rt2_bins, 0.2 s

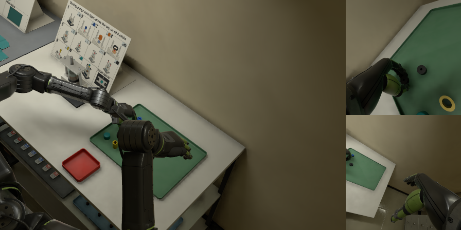R 418 -326 1227, 0 0 -100, 100 0 0, 96, tips 15 -12 123, 21 106 124, 4 106 125, -13 107 122, -28 104 102. L 615 100 819, 0 -1 -100, -98 18 0, 18, tips 15 -30 124, 24 -63 126, 6 -64 125, -10 -43 56, -22 -42 51. Base. Camera 9 -709 2017, 50 46 -74, 75 -65 11

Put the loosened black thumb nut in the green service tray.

0 128 128 128 128 128 128 0 128 128 128 128 128 128 128 128 128 128 128 128 128 128 128 128 129 129 129 129 128 244 127 135 130 129 123 129 128 125 129 128 128 128 128 128 128 128 128 128
